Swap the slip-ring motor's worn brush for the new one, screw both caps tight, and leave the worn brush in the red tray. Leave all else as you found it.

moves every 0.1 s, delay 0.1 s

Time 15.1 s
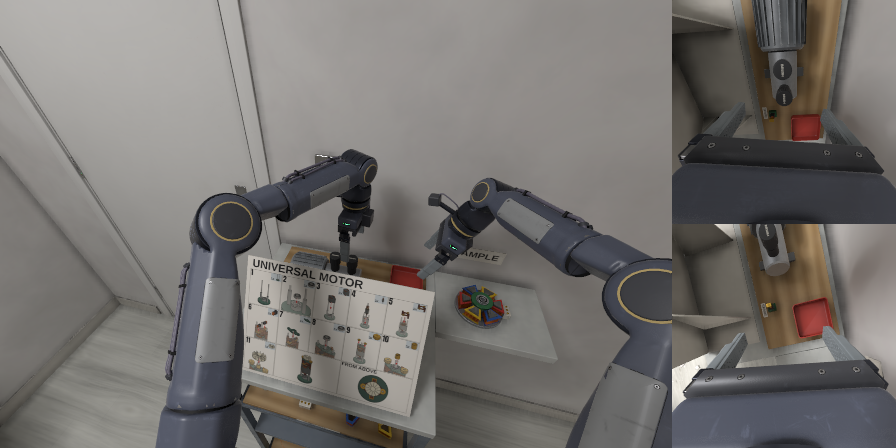C540 R557641376459591510529502596110e593573293 L512641388500600500556501583110e458578332

L500499498500552499500
L499500499501553500500e496509506
L499499499501553500500
L499499499500552500500
L500499498500551500500
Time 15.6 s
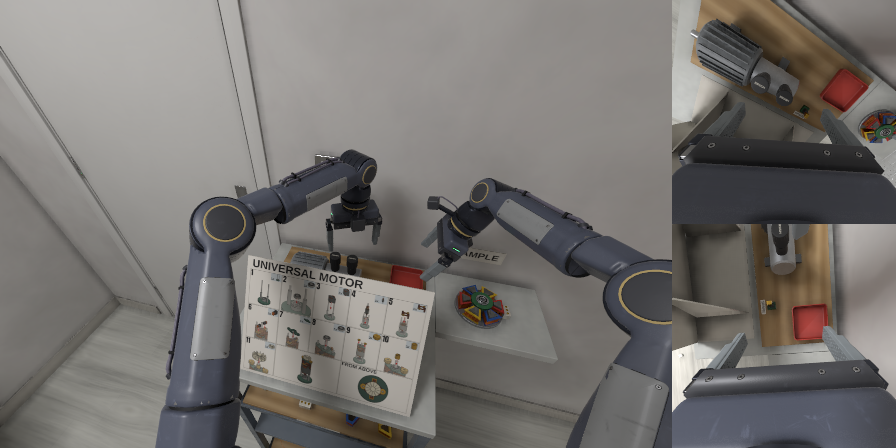C540 R558642376459591510524500597110e593573293 L512641388500600500600500501110e455581334

L500500499500544500500
L500500499500534500500
L500499499500519500500
hold
hold
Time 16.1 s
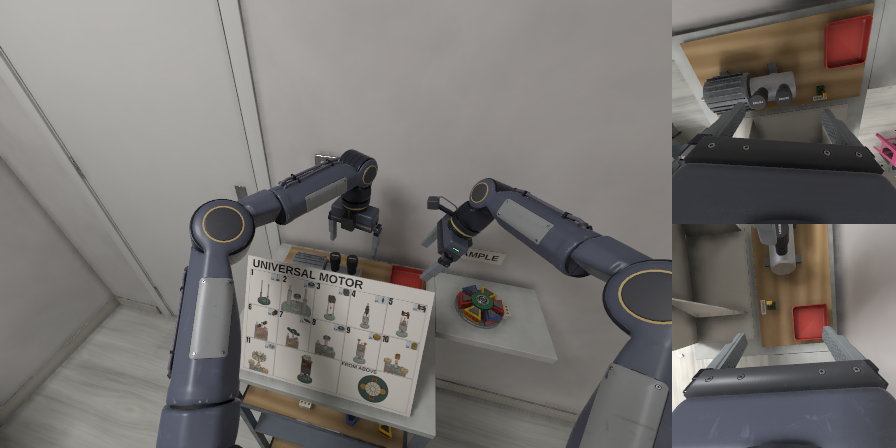C540 R557642376459591510525500597110e593573293 L513641388500600500587500451110e455583335

hold
hold
L499499499
R499498498 L499499498
hold
L499499498
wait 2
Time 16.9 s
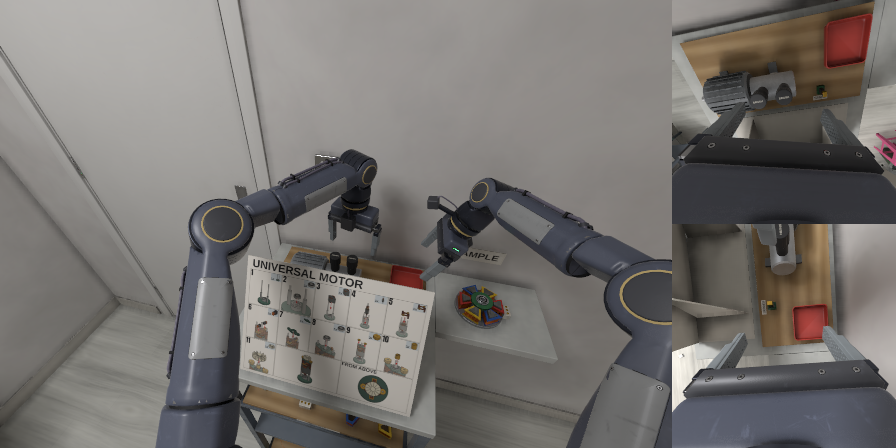C540 R557641376459591510525500597110e593573293 L512641388500600500588500452110e454582335

L500499499500501500460
L500499499500501500460
L500499499500500500460
hold
L499499498500500500460
L499499498500500500460
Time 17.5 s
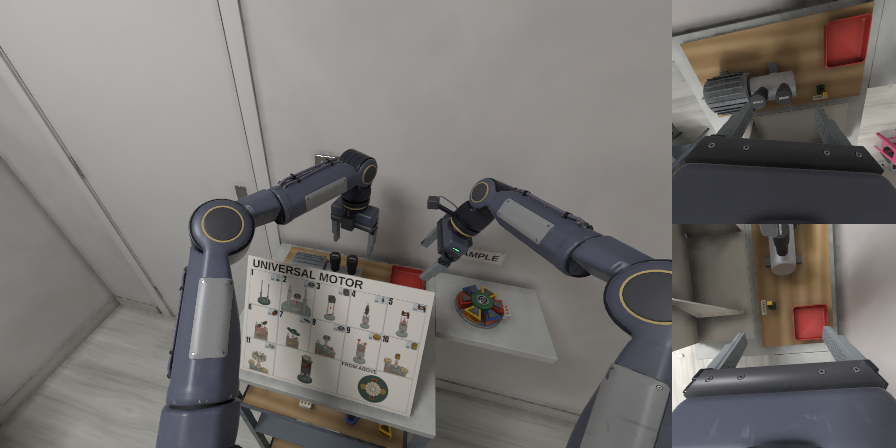C540 R557641376459591510525500597110e593573293 L512640388500600500587500451075e454582335

L500499499500500500472
hold
hold
hold
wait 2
L499507499
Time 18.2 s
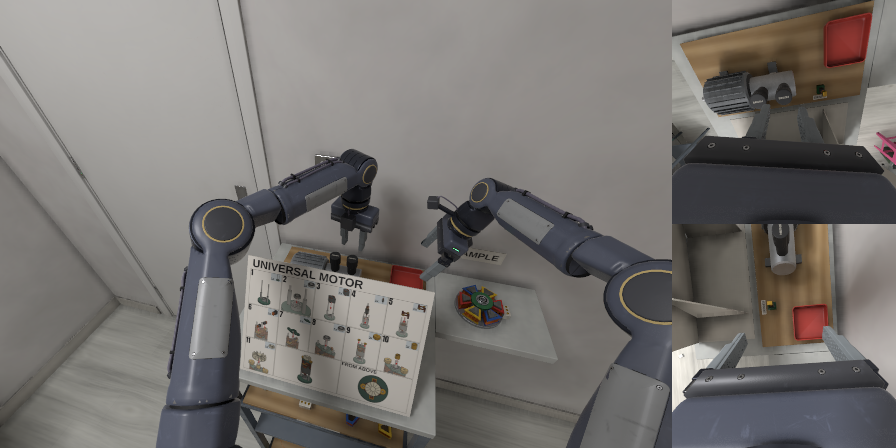C540 R557641376459591510525500597110e593573293 L512640388500600499587500451039e455582335

L499515499e497509504
L499522500e497512506
L500524499e498512506
L500524499
L500521499
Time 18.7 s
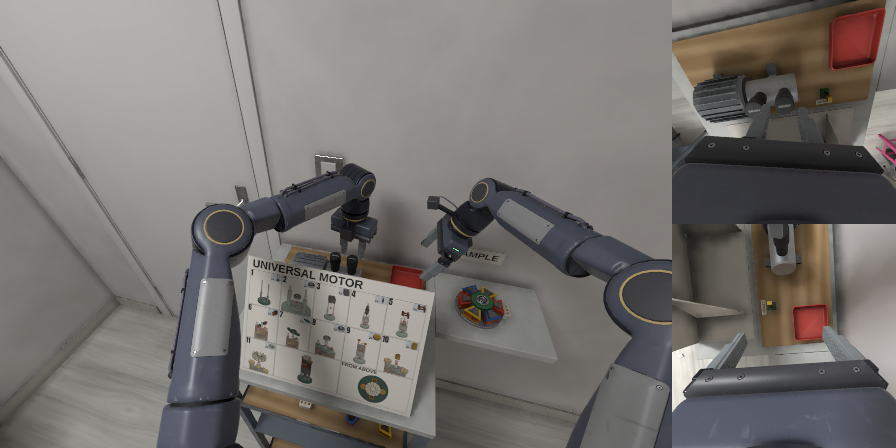C540 R557641376459591510525500597110e593573293 L512652388500600499587500451039e453587337

L500518499
L500514499
L499508499
hold
hold
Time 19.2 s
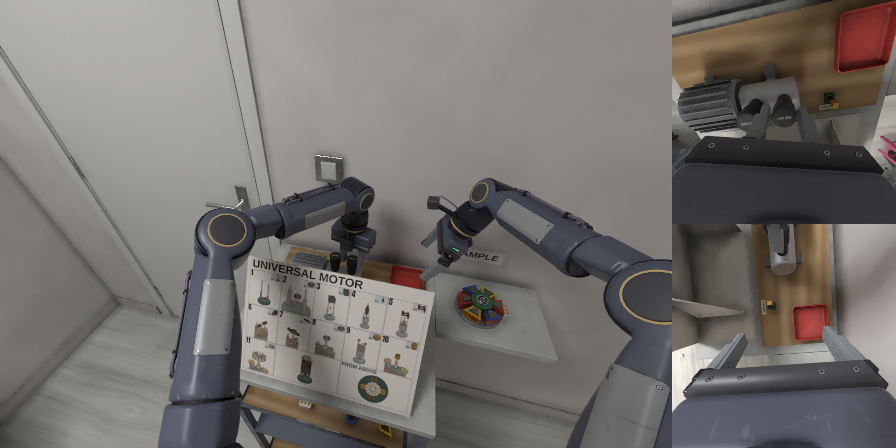C540 R557641375459591510525500597110e593573293 L512658388500600499587500451039e453590338

L500499499501500500461
hold
hold
hold
hold
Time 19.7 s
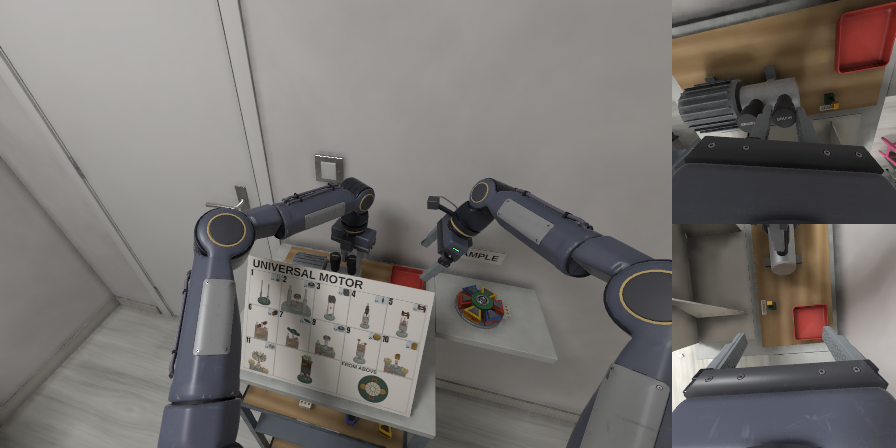C540 R557641376459591510525500597110e593573293 L513658388500600500587500451031e452589338

hold
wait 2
L499499499500486500500
L499499499500470500500
L499499499500458500500
L499499499500449500500
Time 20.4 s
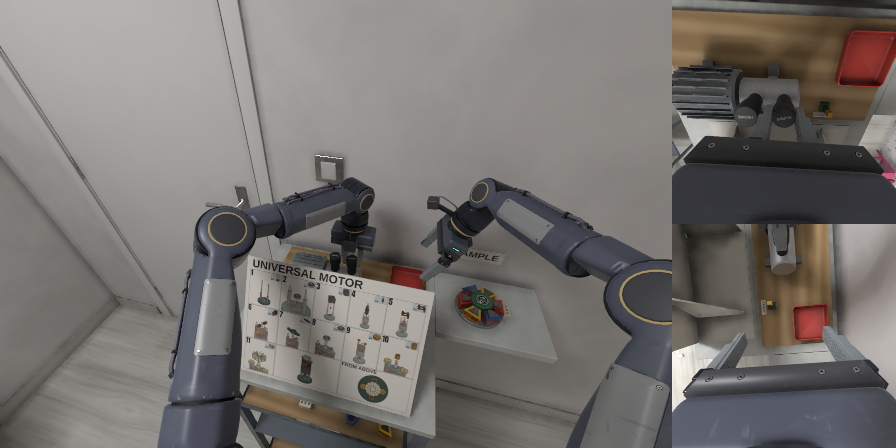C540 R557641376459591510525500597110e593573293 L512658388500600500599500487030e453588338

L499499499500445500500e505496498
L499499499500444500500
L499499499500444500500
L499499499500443500500
L499499499500443500500
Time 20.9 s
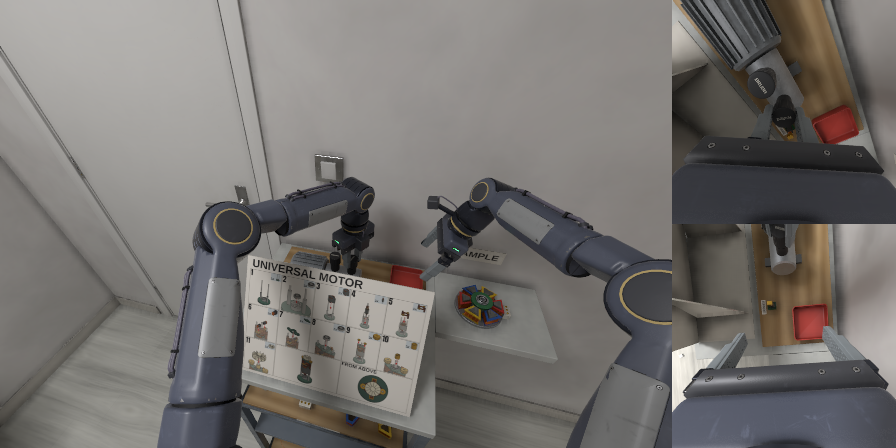C540 R557641376459591510525500597110e593573293 L512658388500600500561500579030e456583336

L499499499500444500500e505496498
L499499499500443500500
L499499499500443500500
L499499499500443500500
L499499499500443500500
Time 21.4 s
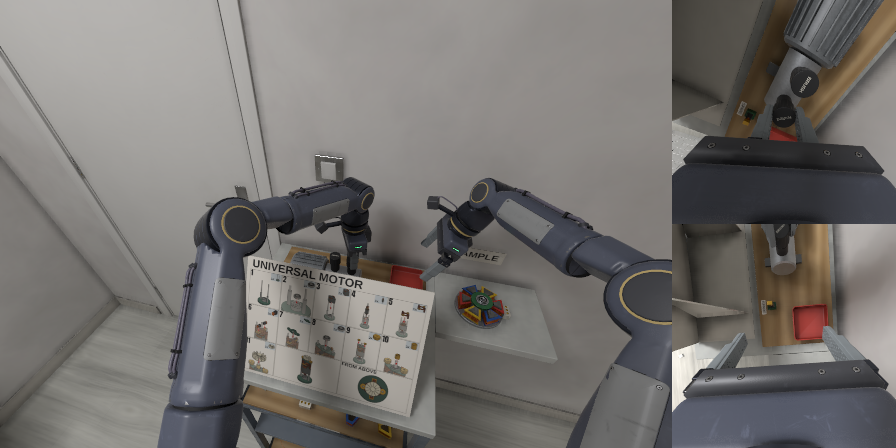C540 R557641376459591510525500597110e593573293 L512658389500600500462500593030e459580334

L499499499500445500500
L499499499500444500500e507496497
L499499499500444500500
L499499499500444500500
L499499499500443500500
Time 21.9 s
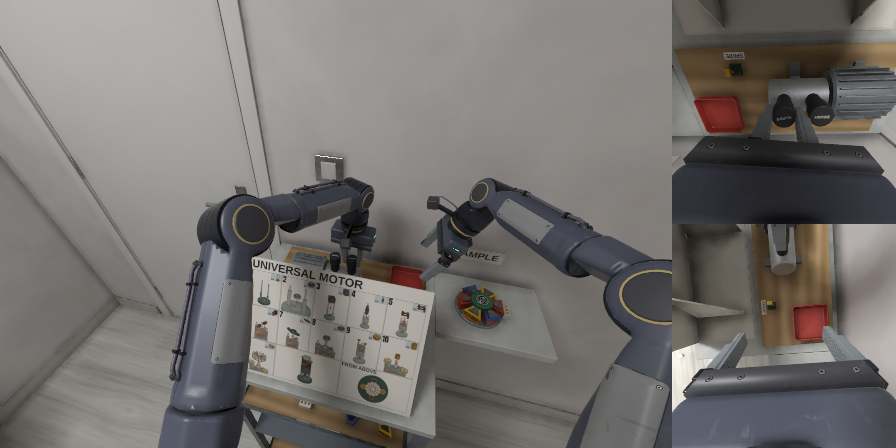C540 R557641376459591510525500597110e593573293 L512658389500600500401500514030e464576331

L499499498500445500500
L499499498500444500500
L499499498500444500500e509498497
L499499499500444500500
L499499499500443500500
